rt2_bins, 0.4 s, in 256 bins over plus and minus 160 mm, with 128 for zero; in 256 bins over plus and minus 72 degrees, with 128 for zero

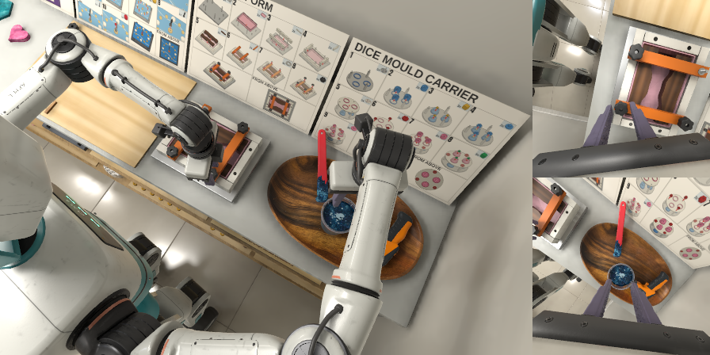R 515 -363 212, 0 0 -100, 63 -78 0, 45. L 396 -49 82, 0 0 -100, 85 53 0, 40. Base. Camera 238 -361 962, 25 21 -94, 64 -77 0

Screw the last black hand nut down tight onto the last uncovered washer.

0 128 128 128 128 128 128 166 128 130 139 128 128 129 166 128 128 128
